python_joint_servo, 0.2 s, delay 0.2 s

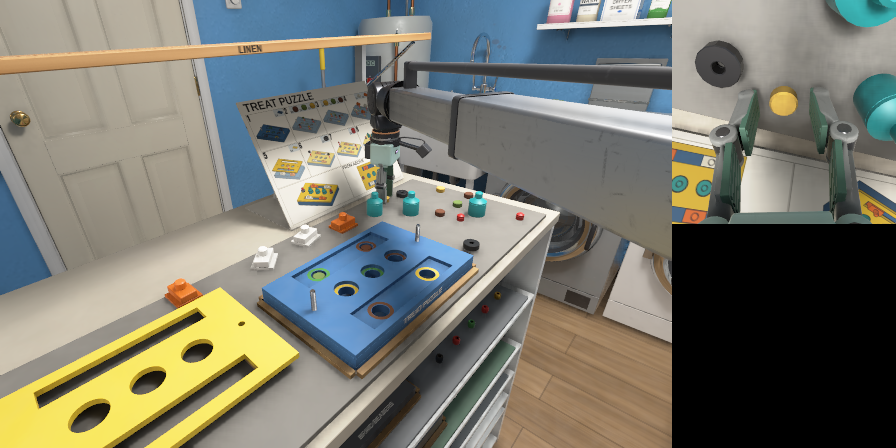R joints 32 88 280 237 0 -88 -52, 873 -524 30, 0 0 -100, -34 94 0, 39. Torso joints 668. Camera 355 143 387, 64 -61 -46, -71 -71 -4
arm.servo_j([0.566, 1.529, 0.280, 0.237, -0.004, -1.530, -0.914])
arm.gripper.move(0.039)
torso.move(0.668)

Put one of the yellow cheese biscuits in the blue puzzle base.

arm.servo_j([0.565, 1.530, 0.280, 0.236, -0.004, -1.530, -0.913])
arm.gripper.move(0.020)
